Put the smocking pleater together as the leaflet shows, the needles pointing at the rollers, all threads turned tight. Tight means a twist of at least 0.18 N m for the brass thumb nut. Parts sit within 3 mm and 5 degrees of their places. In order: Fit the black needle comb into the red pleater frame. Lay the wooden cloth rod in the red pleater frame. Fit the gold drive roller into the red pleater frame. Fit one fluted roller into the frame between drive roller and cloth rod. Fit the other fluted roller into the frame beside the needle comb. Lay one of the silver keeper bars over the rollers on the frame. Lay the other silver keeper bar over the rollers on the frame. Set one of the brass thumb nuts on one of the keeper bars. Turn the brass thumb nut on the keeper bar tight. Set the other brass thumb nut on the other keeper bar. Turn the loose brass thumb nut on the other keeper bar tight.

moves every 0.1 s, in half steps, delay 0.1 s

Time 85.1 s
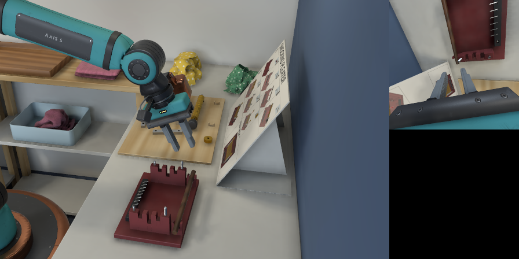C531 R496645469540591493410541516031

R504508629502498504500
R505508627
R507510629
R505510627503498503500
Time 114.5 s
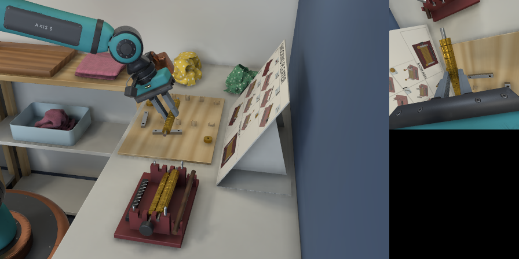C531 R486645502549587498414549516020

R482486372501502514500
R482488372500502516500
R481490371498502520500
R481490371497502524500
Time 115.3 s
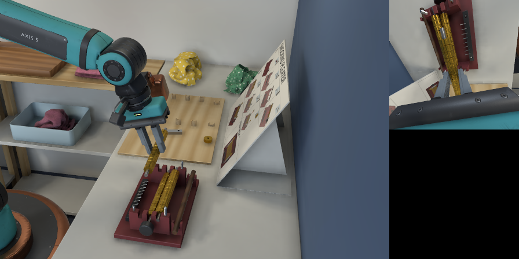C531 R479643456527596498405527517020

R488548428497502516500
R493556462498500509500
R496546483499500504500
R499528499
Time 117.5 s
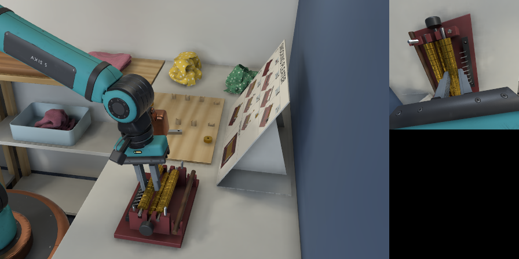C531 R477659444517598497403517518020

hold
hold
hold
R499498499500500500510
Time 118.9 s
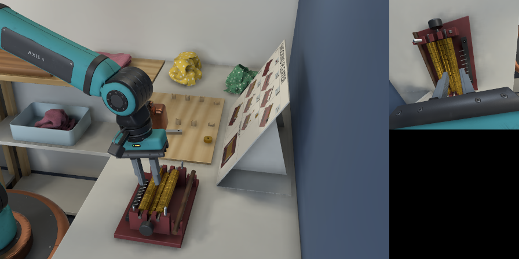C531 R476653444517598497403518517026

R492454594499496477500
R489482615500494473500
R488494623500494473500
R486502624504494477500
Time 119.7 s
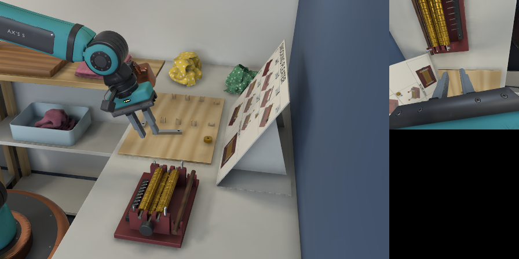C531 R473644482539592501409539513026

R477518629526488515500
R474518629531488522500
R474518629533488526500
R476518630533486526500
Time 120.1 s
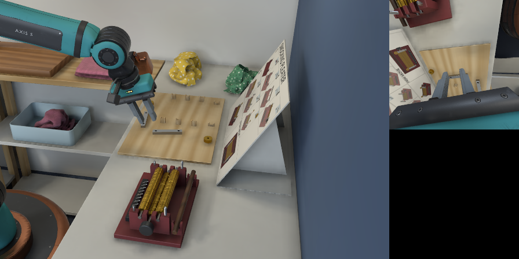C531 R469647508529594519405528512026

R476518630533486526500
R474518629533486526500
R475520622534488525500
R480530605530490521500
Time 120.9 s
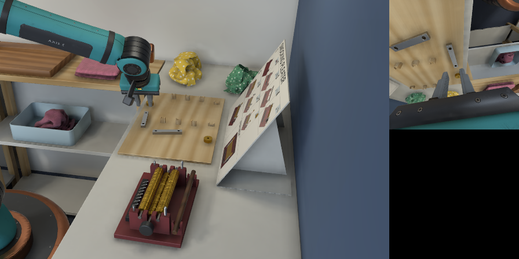C531 R462657544503587550400501504026

R499514499
hold
hold
hold
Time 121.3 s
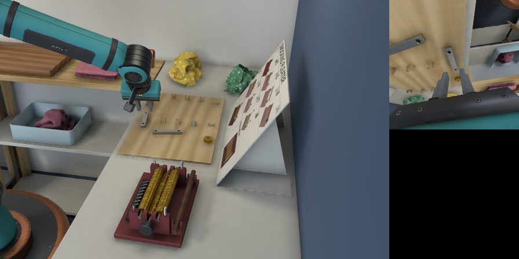C531 R462661545502586551400500504026

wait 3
R497498497
hold
hold
R497498500
hold
hold
R497516497500498500500
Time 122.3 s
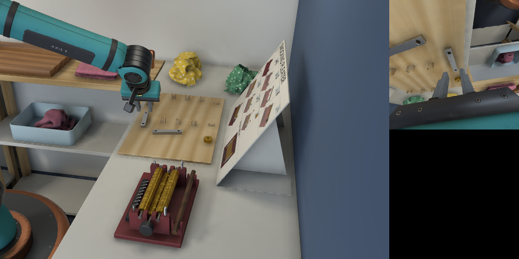C531 R462662545502586551400500504026

R496534496500496500500
R496544496
R497538497
R499522499
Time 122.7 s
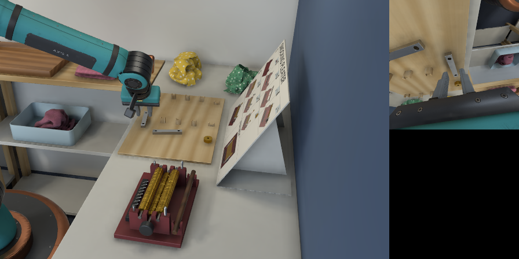C531 R462667545501586551400500503026

R499508499
hold
hold
R497498500500500500474
hold
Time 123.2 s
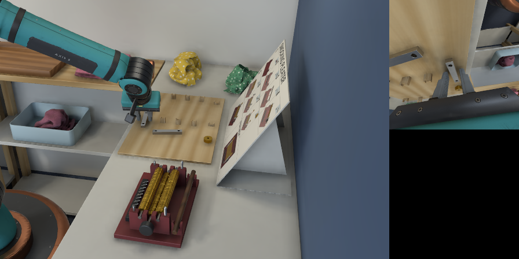C531 R462670544501586551400500503026

hold
hold
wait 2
R499464499
R498430496
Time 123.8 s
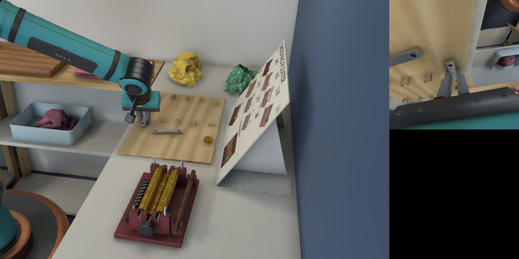C531 R462670545501586551400499503013

R500396482497506500500
R502392462496514502500
R509412433490526505500
R511442409489536506500
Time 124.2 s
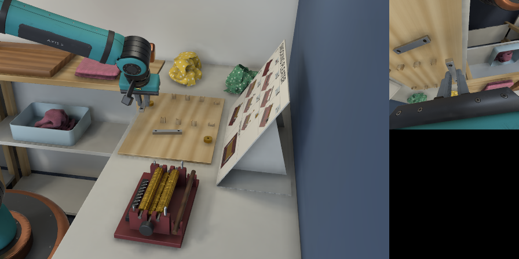C531 R462653540503587549400499508013

R515470393486542507500
R514484387486544507500
R514490387488544505500
R514492387489544504500
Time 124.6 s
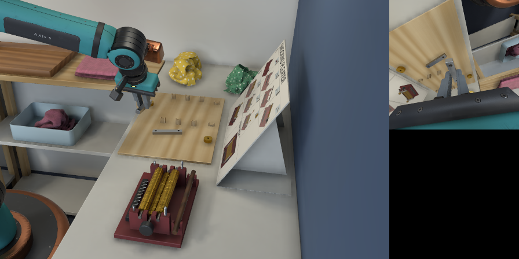C531 R465647521511591541406496533013

R513490389489544504500
R513490389489546501500
R516490389490546499500
R514490387490546499500
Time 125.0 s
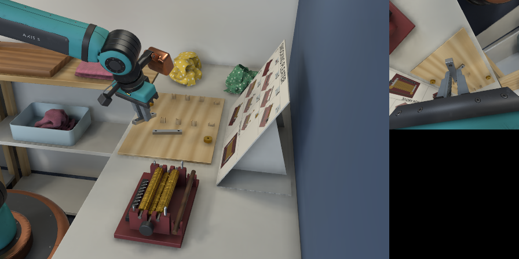C531 R468645501519593532419497559013

R514490387493546499500
R514490387494546498500
R514492387494546495500
R516492389494546495500
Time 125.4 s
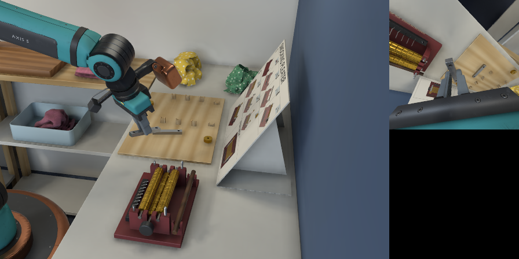C531 R470644481527594522439499579013

R516490389495546493500
R516490389498546493500
R514490387499546492500
R514490387498546490500
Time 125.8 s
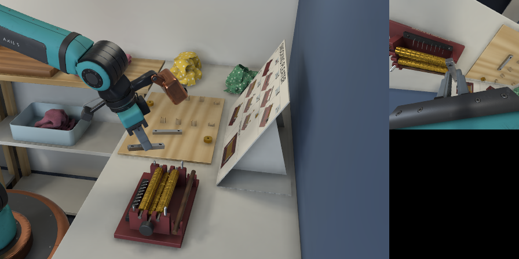C531 R473642460535593512464502593013

R514488387499546489500
R513488389501546487500
R513492389502544486500
R513498391502542486500
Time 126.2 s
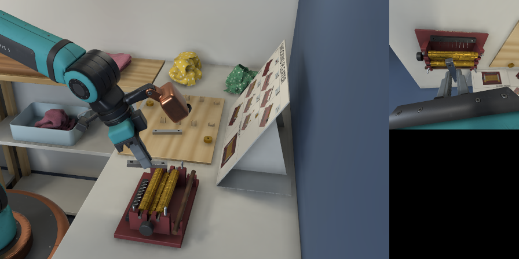C531 R476640440544590501492502600013

R514514403502538486500
R511530419502532489500
R505542449501520493500
R503544476
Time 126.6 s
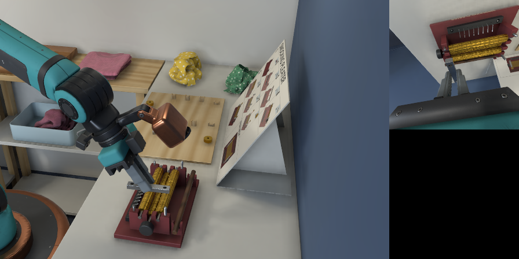C531 R478643423550586493515500599013

R500532494
R499516501
hold
hold
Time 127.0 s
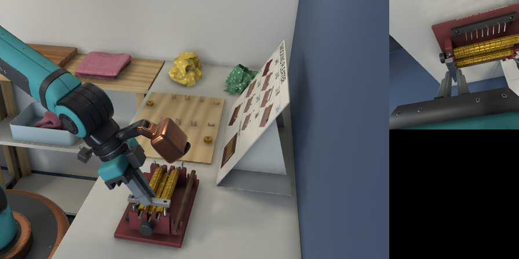C531 R478649421550586491517500599013

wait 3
R499498501
hold
hold
R499500501500502497500
R499504501
R499510501
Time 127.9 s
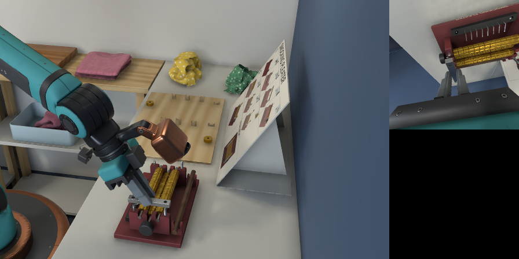C531 R478649421550586491517500598013

R499516501
R499518501
R499520501
R499520501
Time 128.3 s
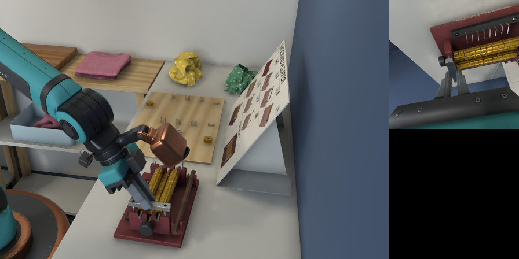C531 R478652422551586491518500598013

R499520501
hold
hold
hold
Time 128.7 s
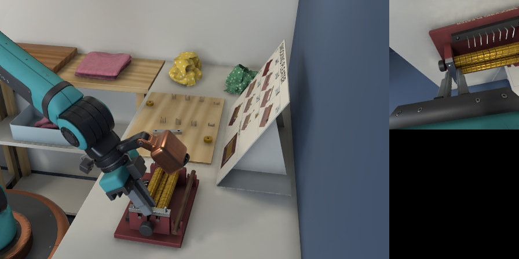C531 R478656422551586491518500598013

R499500501500500500510
R499500501500500500509
hold
hold
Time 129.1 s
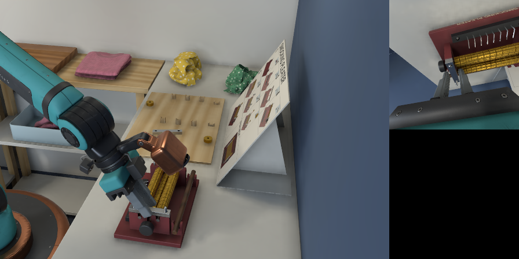C531 R478656422551586491518500598022

R497496500
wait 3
R499468501
R499438507500500500504
R500412530500498500500
R501416559500496500500
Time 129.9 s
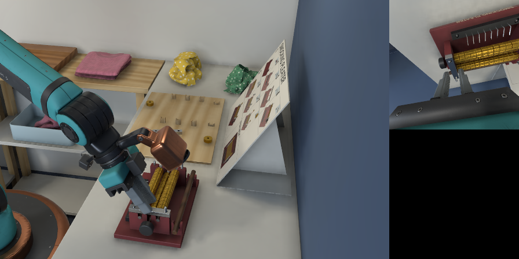C531 R478651422551586491518500598022

R501442592500494500500
R501474613500492500500
R501498626500492500500
R501508629501492499500
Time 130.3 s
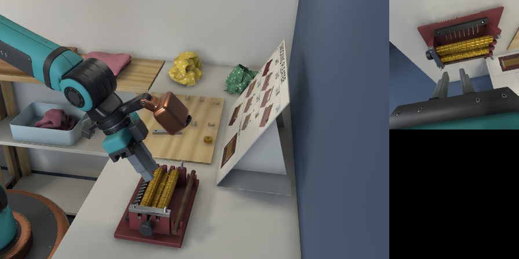C531 R479640436551586492515500599026

R501512629501492499500
R501510629501490499500
R501512629500490500500
R501510629501492499500
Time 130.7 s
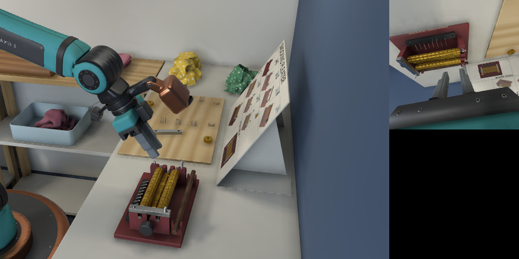C531 R480642459551586495510500600026

R501512629501492499500
R501512629503492500500
R501512629503490500500
R501512629503490500500
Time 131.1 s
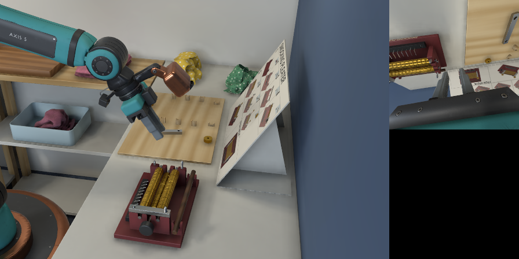C531 R480644483552585497505501600026

R501512629501490499500
R501512629501492499500
R502518625501492499500
R502528619503492500500
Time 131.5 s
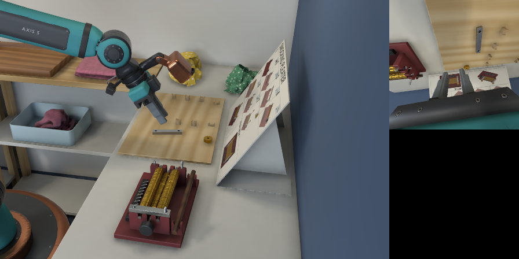C531 R481647506553585500500501600026

R500546594501492501500
R500560567
R499562534
R498550514501498499500
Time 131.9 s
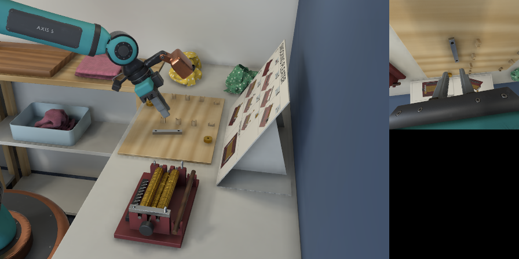C531 R481654524552585502495501600026

R497530503
R497514500
R499504499
hold
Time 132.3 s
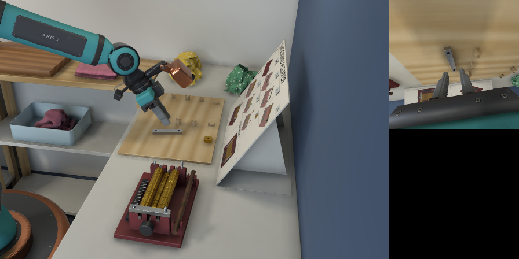C531 R481661526553585503495500600026

hold
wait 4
R497496497
hold
hold
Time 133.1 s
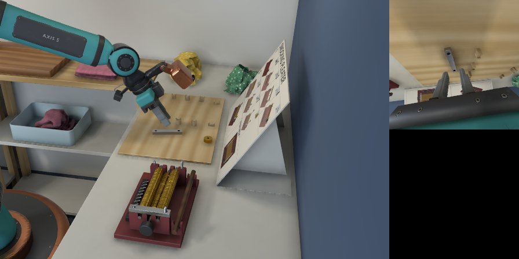C531 R481662526553585503495500600026

hold
R499518499500502500500
R499536499
R500544500
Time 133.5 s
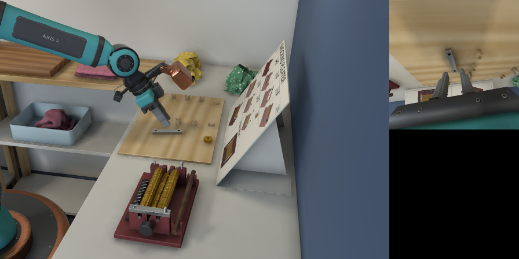C531 R481663525553585502495500600026

R497536500
R497520500
hold
hold
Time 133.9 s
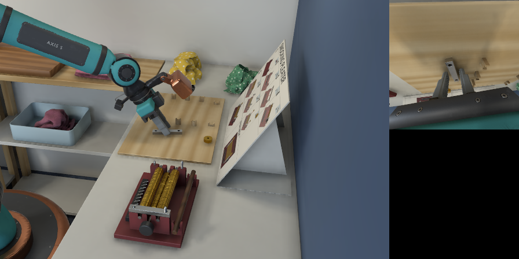C531 R481670525553585502496500600026

R499498499
hold
R499498499500500500474
hold
hold
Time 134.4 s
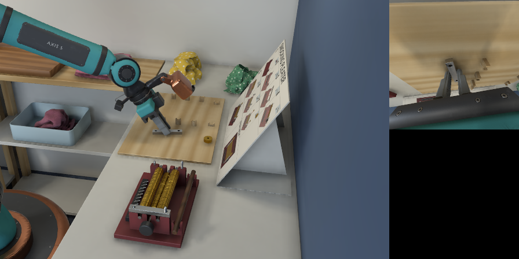C531 R481670525553585502495500600014

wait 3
R499466499
R498436496
R498406475500504500500
R501402450501506499500
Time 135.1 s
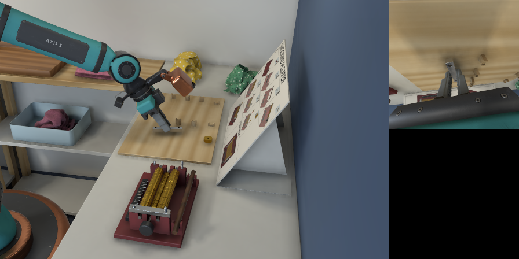C531 R482665525552585502495500600013

R505420416500508500500
R507444392500510500500
R508464376500512500500
R508474373499514499500
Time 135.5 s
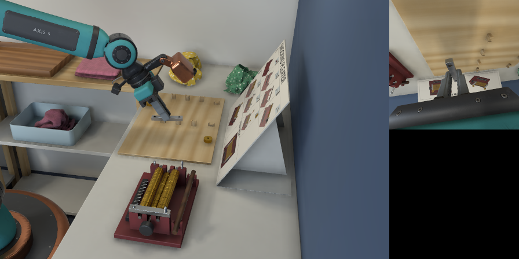C531 R482651512552585501500499600013

R506478372497514500500
R506478372497514500500
R506478372499514499500
R508478373499514499500
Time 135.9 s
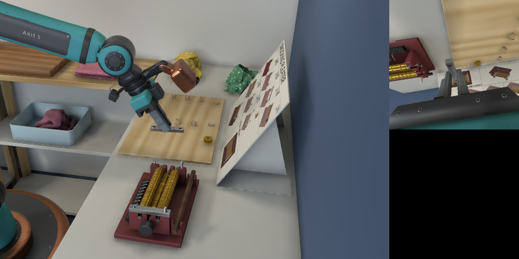C531 R484647489552585497508499600013

R507488386499512499500
R507500402497510500500
R503516433497508500500
R501526463
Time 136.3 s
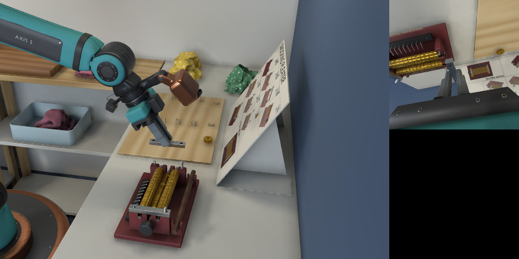C531 R485644468552585493515499599013

R499522486
R498512496
R499504499
hold
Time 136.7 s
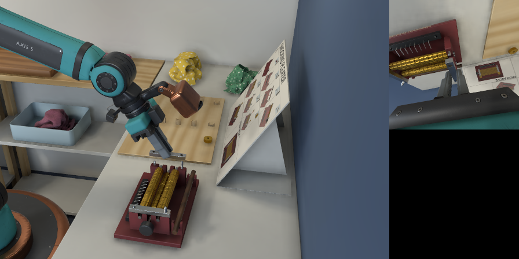C531 R486648463552585491517500599013

hold
hold
R499500501501500499500
R500504500
R500510500
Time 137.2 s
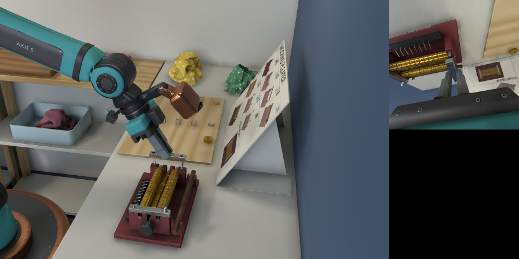C531 R486649463552585491517500599013

R499516499
R497520500500502500500
R497520500
R499520501
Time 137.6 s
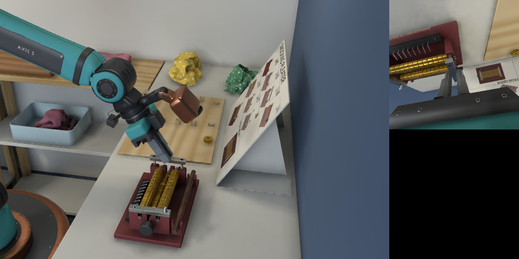C531 R486652463552585491517500598013

R499518501
R499512501
hold
hold
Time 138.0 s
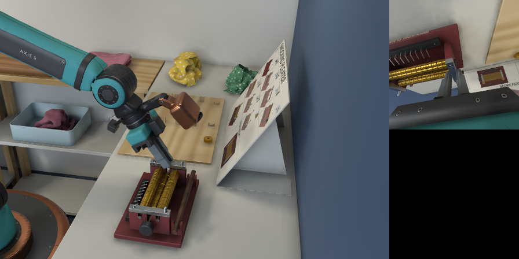C531 R486656463552585491518500598013

hold
R499498499500500500510
R499498499500500500509
hold
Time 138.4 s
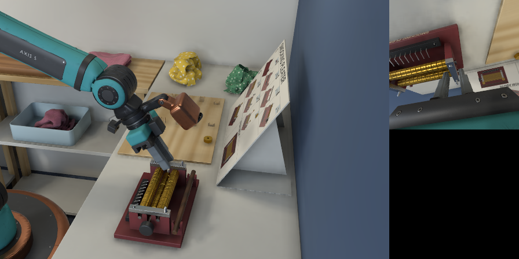C531 R486656463552585491518500598023

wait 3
R499466504499498499500
R502436510497492500516
R510426525492480501500
R521442540486470504500
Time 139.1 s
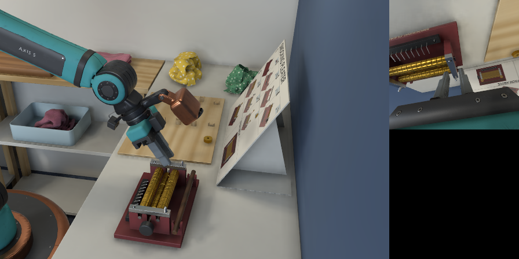C531 R486651464552585491516500599032

R529468549482462503500
R530484553480460504500
R530496553482458503500
R529500555482458503500
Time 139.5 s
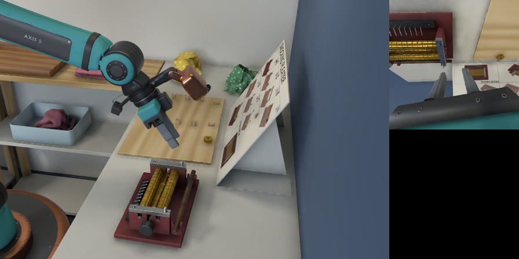C531 R491644472552585493495511599038

R527502554482460503500
R527502554482460503500
R529504552483460504500
R526504552482458505500
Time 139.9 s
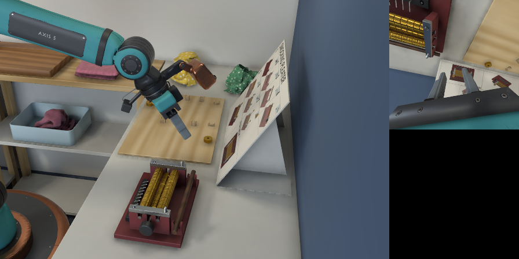C531 R497644483551586496466524591038

R524506551482460508500
R524506551484460510500
R524508548484460512500
R523508550484460515500
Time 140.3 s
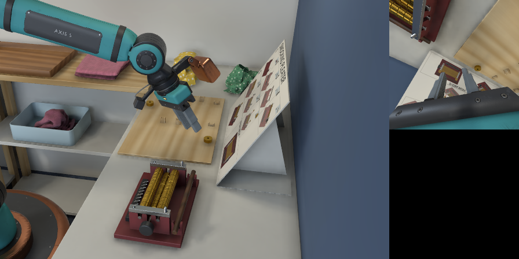C531 R501645491548588499446531578038

R521508545484462518500
R518508546487464521500
R517510541489464525500
R517510541490466526500
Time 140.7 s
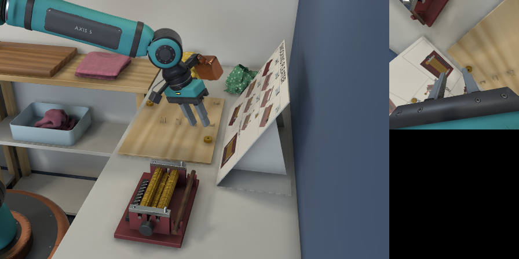C531 R506648500538593500425531559038

R514512539490466529500
R512514537492468530500
R512518537492468530500
R514522536495468530500
